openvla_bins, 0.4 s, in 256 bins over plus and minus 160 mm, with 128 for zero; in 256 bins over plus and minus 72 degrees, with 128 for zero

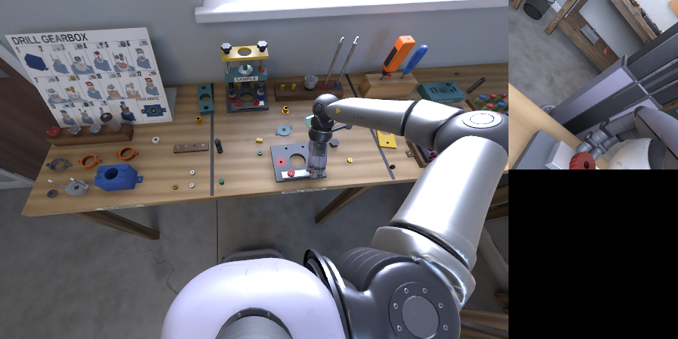R 194 2 643, 1 46 89, -12 88 -46, 14, tips 6 26 103, 20 51 105, 6 55 106, -9 35 49. Base. Head -6 63. Camera 614, 0 -45 -89

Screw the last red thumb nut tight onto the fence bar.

128 128 128 129 128 128 2 129 128 128 128 128 128 127 127 127 128 128 128 128 128 128 128 128
